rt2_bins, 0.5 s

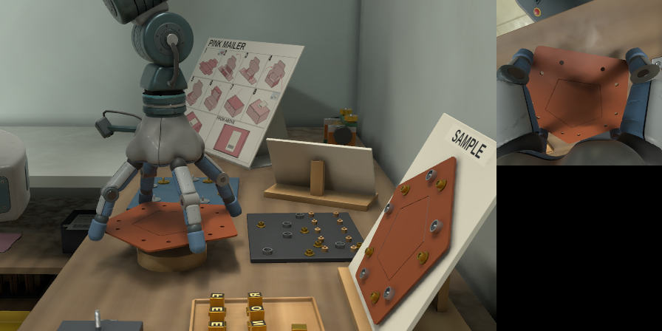R 344 -172 52, 0 0 -100, 100 3 0, 160, tips 0 -104 150, 106 0 149, 0 105 151, -106 0 150. Base. Camera 81 -976 358, 42 87 -26, 90 -44 0

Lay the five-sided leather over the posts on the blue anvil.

0 150 178 134 128 128 144 0 128 128 128 128 128 128 128 128 128 128 128 128 128 128 128
